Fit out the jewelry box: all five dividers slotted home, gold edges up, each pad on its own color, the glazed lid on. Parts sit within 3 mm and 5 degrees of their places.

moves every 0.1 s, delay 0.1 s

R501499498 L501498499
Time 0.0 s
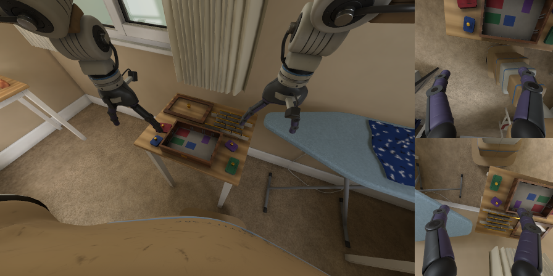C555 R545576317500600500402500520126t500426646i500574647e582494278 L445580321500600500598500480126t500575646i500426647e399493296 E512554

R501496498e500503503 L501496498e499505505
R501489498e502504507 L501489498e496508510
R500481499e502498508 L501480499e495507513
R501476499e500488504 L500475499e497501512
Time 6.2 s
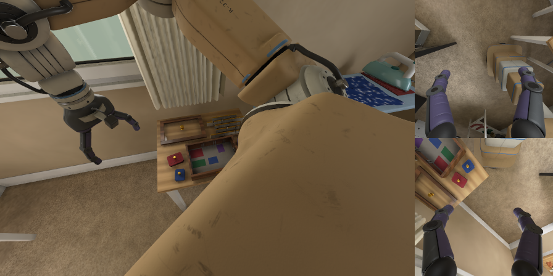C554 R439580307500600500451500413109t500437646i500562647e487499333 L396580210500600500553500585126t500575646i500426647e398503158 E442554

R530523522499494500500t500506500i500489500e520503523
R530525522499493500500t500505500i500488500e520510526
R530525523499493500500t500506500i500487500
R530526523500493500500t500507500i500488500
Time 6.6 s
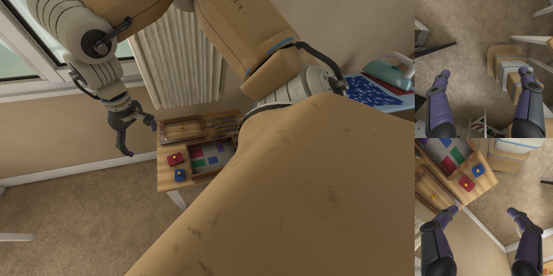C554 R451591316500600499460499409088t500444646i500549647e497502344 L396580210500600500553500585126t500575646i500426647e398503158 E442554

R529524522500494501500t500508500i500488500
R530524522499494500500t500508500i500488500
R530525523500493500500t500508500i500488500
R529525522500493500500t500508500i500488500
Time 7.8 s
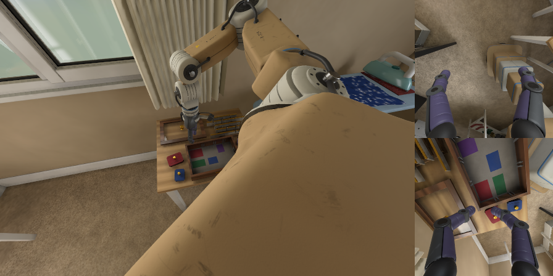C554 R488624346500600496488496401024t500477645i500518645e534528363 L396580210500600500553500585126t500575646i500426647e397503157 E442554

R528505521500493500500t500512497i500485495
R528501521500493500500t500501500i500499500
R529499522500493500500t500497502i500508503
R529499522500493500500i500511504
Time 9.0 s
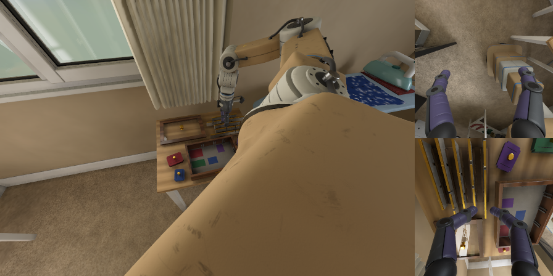C554 R525633375501600493519493402023t500480646i500519647e563535358 L395580210500600500553500585126t500575646i500426647e397503157 E442554

R521523515501497500500
R514517510
R508510504501499500500e496506500
R503504500e499505499
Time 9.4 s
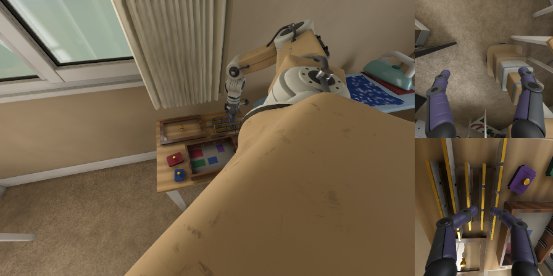C554 R532643382502600492523492403023t500480646i500519647e562537359 L395580210500600500553500585126t500575646i500426647e397503157 E442554

hold
hold
R500498499
hold
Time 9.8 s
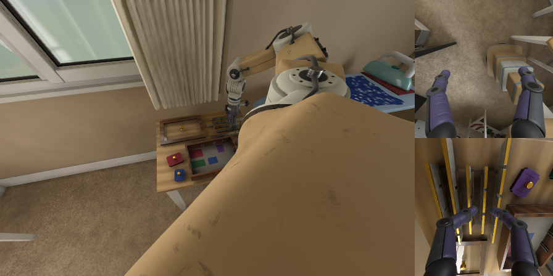C554 R533644382502600493523493403023t500480646i500519647e562538358 L395580210500600500553500585126t500575646i500426647e397503157 E442554

Rt500505500i500494500
R498502497500501500500
R496506495t500505500i500494500
R497507496500501500500t500505500i500494500
R499506498t500505500i500494500
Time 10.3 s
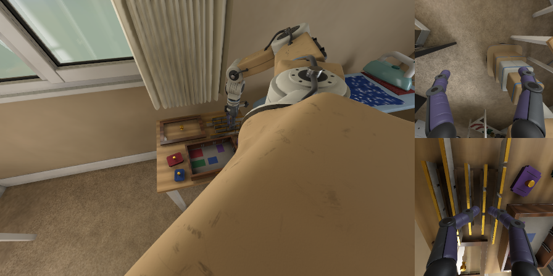C554 R531646381502600493522493403012t500485646i500514647e560539359 L395580210500600500553500585126t500575646i500426647e397503157 E442554

R500505499t500505500i500494499
R500503499t500505500i500494499
R500502499t500505500i500495500
R501502499t500507497i500488495
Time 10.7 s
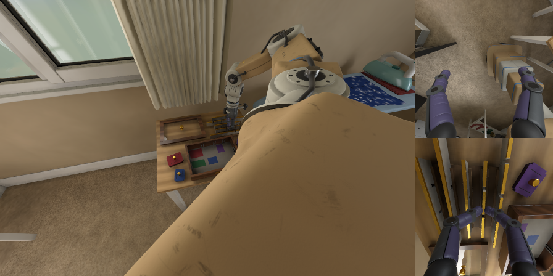C554 R531649381502600493522493403002t500490646i500509647e559540359 L395580210500600500553500585126t500575646i500426647e397503157 E442554

R501502499t500514492i500476486
Rt500520487i500467478
R500495499t500520488
R500487499t500520489i500469480
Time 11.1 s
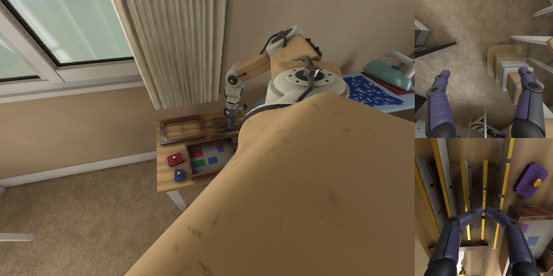C554 R532649381502600493522492403000t500492645i500507646e559540360 L396580210500600500553500585126t500575646i500426647e397503157 E442554

R500475499
R499465497
R494461489500502500500
R488463480500506500500
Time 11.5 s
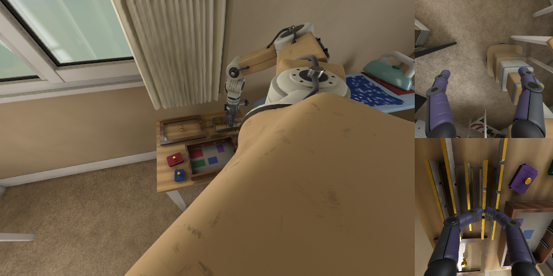C554 R531638380501600493521493403000t500492645i500507646e565536357 L395580210500600500553500585126t500575646i500426647e397503157 E442554

R480473468500515500500
R472483457500525500500
R467492451499534501500
R465496448499539501500
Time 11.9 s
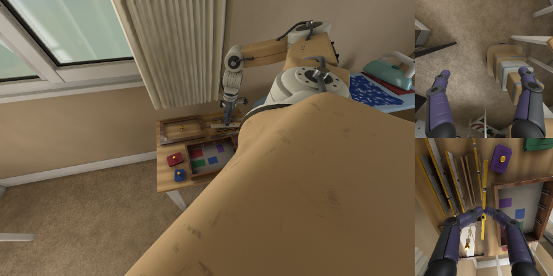C554 R521629366499600494494494400000t500492645i500507646e567535357 L395580210500600500553500585126t500575646i500426647e397503157 E442554

R465498446499542501500
R465499446499543501500e465500513
R468499450499542501500e456500513
R472499456500541501500e452500512
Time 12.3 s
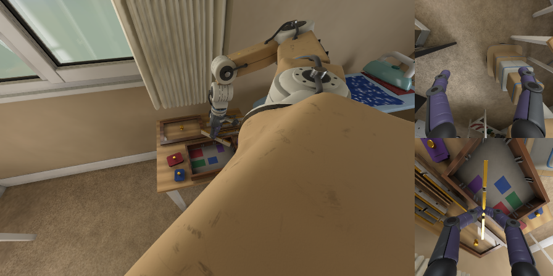C554 R506629344495600497438494422000t500492645i500507646e553536362 L395580210500600500553500585126t500575646i500426647e397503158 E442554

R480502468500540501500
R489505481500535501500
R496511490500527501500
R499515497500517501500
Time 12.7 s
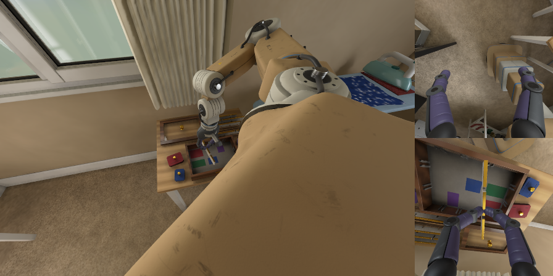C554 R499630333493600501406494465000t500492645i500507646e539538363 L396580210500600500553500585126t500575646i500426647e397503157 E442554

R501513500500508501500
R501508499
R501503499
hold
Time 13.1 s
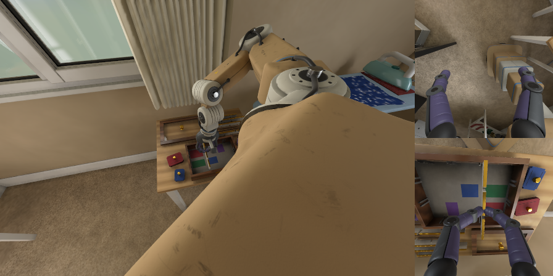C554 R498636332492600502403493476000t500492645i500507646e538540363 L396580210500600500553500585126t500575646i500426647e397503157 E442554

hold
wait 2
R501498499
R501497498
hold
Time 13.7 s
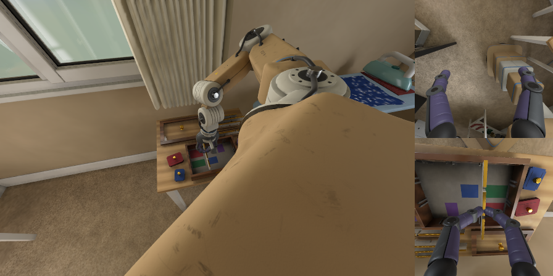C554 R498636332492600502403493476000t500492645i500507646e539540363 L396580210500600500553500585126t500575646i500426647e397503157 E442554

hold
hold
R500500499
R501503499502500500500
R502504499503500500500
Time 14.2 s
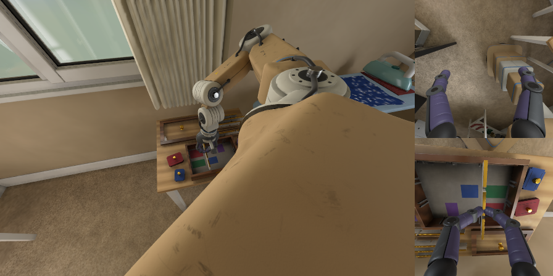C554 R498636332492600502403493476000t500492645i500507646e538541363 L396580210500600500553500585126t500575646i500426647e397503157 E442554

R502504499504500501500
R501504499504500501500
R501504498503500501500
R501504498503500501500
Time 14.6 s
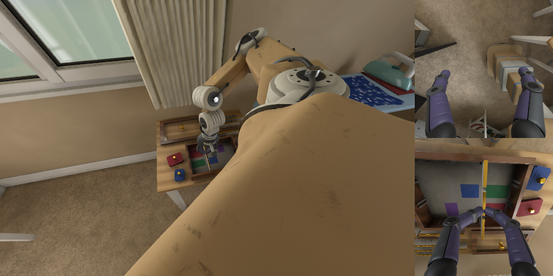C554 R499638332491599507403493475000t500492645i500507646e535543363 L396580210500600500553500585126t500575646i500426647e397503157 E442554

R501503497
R501501498500500500500
R501502499497500499500
R501503501494500498500
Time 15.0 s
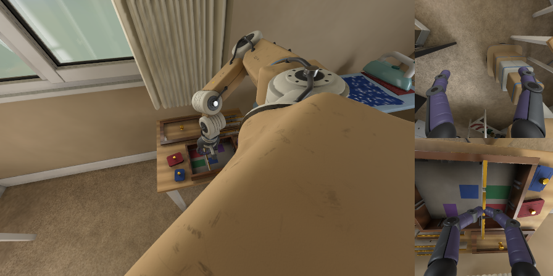C554 R499640332491599509403493475000t500492645i500507646e535544363 L396580210500600500553500585126t500575646i500426647e397503157 E442554

R500504501492500498500
R500504501493500499500
R500502500
R500501500
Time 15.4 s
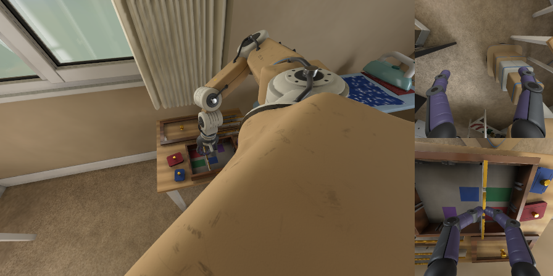C554 R499642332493600499403493476000t500492645i500507646e539543363 L396580210500600500553500585126t500575646i500426647e397503157 E442554

R500502500
R500503499501500500500
R500504499
R501504500
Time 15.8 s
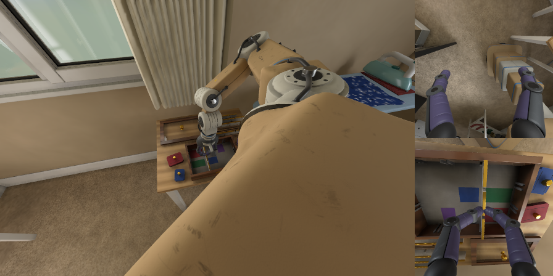C554 R499644333494600499403494476000t500492645i500507646e538545363 L396580210500600500553500585126t500575646i500426647e397503157 E442554

R501505500
R501505499
R500504499
R500504499
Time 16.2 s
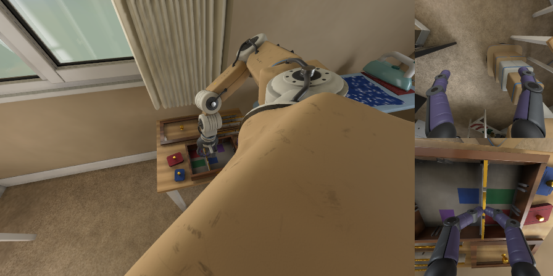C554 R499646333493600500403494476000t500492645i500507646e538546362 L396580210500600500553500585126t500575646i500426647e397503157 E442554

R501504499
R501504499
R500504499
R500503499
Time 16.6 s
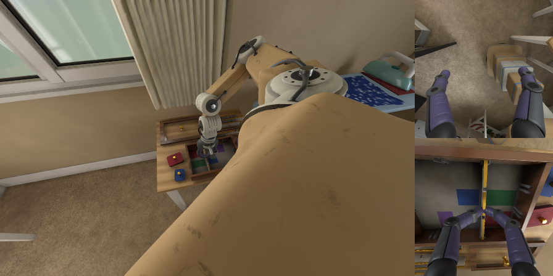C554 R499649333493600500403494476000t500492645i500507646e537547362 L396580210500600500553500585126t500575646i500426647e397503157 E442554

R500502499
hold
hold
R500499499t500512494i500480489
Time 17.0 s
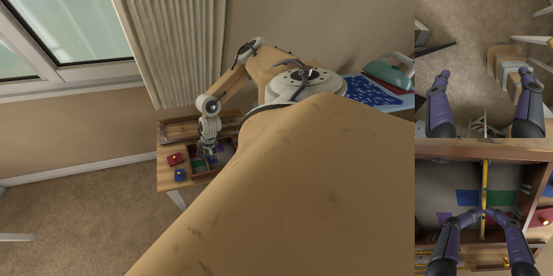C554 R498649333493600500403494476000t500492645i500507646e537547362 L395580210500600500553500585126t500575646i500426647e397503158 E442554

R500497499t500502499i500496499e496496501
R500497498t500498500i500502500
R501495498t500497500i500504500
R501487499t500493500i500509500
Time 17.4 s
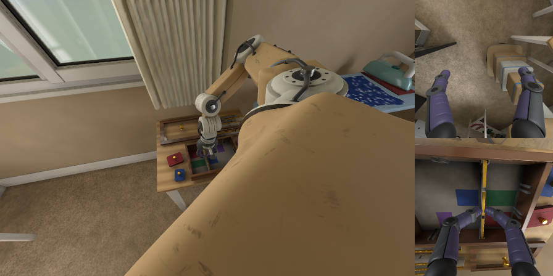C554 R499648332493600500403493476004t500488646i500509646e537546362 L396580210500600500553500585126t500575646i500426647e397503157 E442554

R501478500500501500500t500492500i500510500
R501475501500504500500t500495500i500507500
R503476504500508500500i500503500
R508484514500517500500
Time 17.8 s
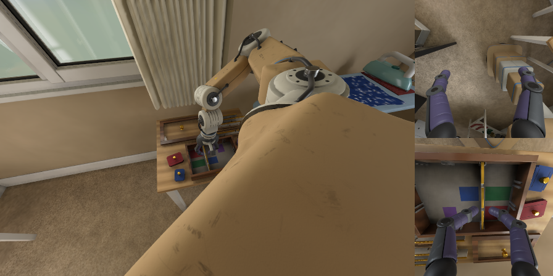C554 R499639333493600500402493482019t500482645i500517646e540541363 L396580210500600500553500585126t500575646i500426647e397503157 E442554

R513491526500526500500
R519496539500534500500
R523498548500538500500
R525499552500540500500
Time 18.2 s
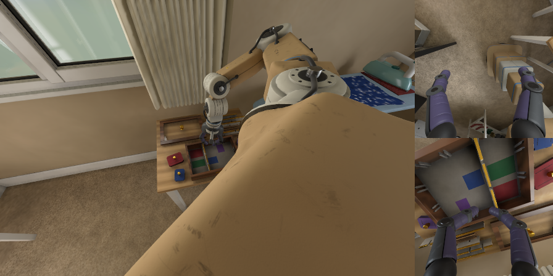C554 R506637349494600502404493528019t500482645i500517646e554538361 L396580210500600500553500585126t500575646i500426647e397503157 E442554

R526499554500540500500
R525499553500539500500
R526500553500540500500
R526503552501539500500
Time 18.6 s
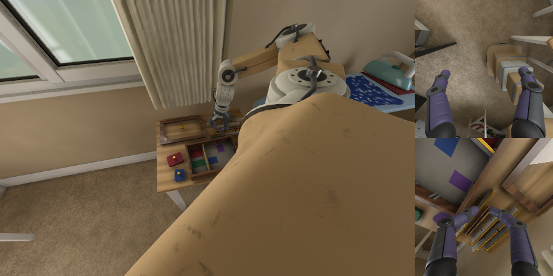C554 R517637373496600504437494578019t500482645i500517646e563537358 L395580210500600500553500585126t500575646i500426647e397503157 E442554

R525508551501535500500
R521513545501527500500
R518516538501519500500e481504507
R512513524501509500500e484504505
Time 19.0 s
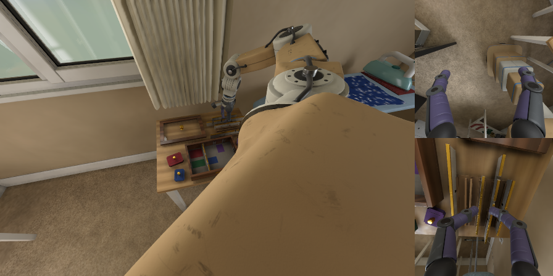C554 R526643393498600505475495597019t500482645i500517646e559539359 L395580210500600500553500585126t500575646i500426647e397503157 E442554

R505507512502502500500
R503503503
hold
hold
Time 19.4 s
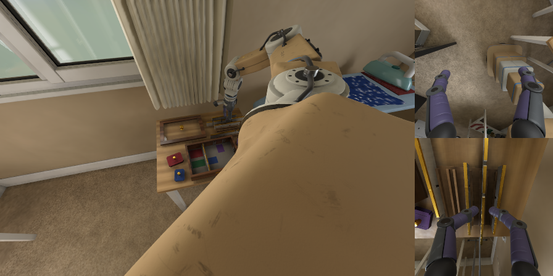C554 R528645396498600507477493597019t500482645i500517646e557540360 L396580210500600500553500585126t500575646i500426647e397503157 E442554

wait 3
R500498498
hold
R500498498
hold
hold
R501502499500501500500t500504500i500496500
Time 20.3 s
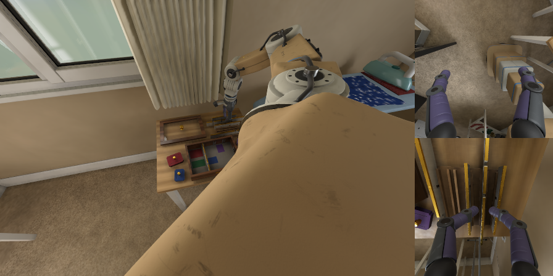C554 R528645396498600507477493597019t500482645i500517646e557540360 L395580210500600500553500585126t500575646i500426647e397503157 E442554

R502506499
R502507498i500495500
R501505498t500504500i500495500
R501503499i500495500
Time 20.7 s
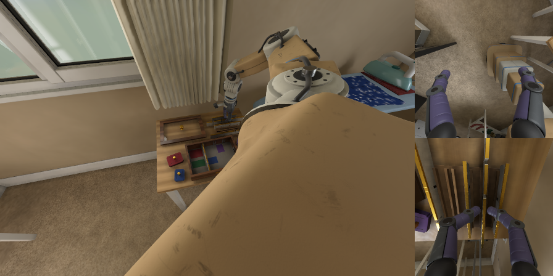C554 R528649396498600506478493597010t500486645i500512646e556541360 L395580210500600500553500585126t500575646i500426647e397503157 E442554

R500502499t500504501i500495500
R500501499t500504501i500495500
Rt500504500i500495500
R501494498t500504498i500494497
